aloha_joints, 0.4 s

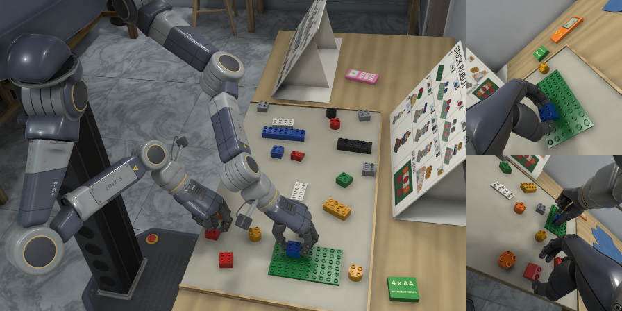R joints 85 45 -136 126 -5 -76 70, 340 -165 57, 0 0 -100, 100 -10 0, 43, tips 15 17 124, 24 76 125, 6 76 125, -10 40 66, -22 39 60. L joints -28 63 -73 38 23 -65 78, 545 -191 44, 0 0 -100, -100 0 0, 25, tips 15 -27 124, 24 -67 125, 6 -67 125, -10 -43 56, -22 -42 51. Torso joints 607. Base. Camera 667 -897 976, -24 71 -67, 97 24 -9
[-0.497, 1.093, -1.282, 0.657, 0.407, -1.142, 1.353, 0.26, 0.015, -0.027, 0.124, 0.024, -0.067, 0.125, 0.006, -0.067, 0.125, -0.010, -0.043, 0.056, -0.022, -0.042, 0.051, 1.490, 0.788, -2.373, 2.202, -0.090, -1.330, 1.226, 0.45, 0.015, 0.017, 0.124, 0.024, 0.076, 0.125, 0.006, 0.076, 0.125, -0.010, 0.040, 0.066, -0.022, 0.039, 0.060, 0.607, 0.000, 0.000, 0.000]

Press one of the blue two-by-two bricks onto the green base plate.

[-0.498, 1.086, -1.284, 0.658, 0.401, -1.138, 1.360, 0.11, 0.019, -0.061, 0.110, 0.022, -0.050, 0.119, 0.005, -0.050, 0.118, -0.011, -0.042, 0.056, -0.022, -0.042, 0.051, 1.491, 0.789, -2.373, 2.202, -0.090, -1.329, 1.226, 0.45, 0.015, 0.017, 0.124, 0.024, 0.076, 0.125, 0.006, 0.076, 0.126, -0.010, 0.041, 0.066, -0.021, 0.039, 0.060, 0.607, 0.000, 0.000, 0.000]
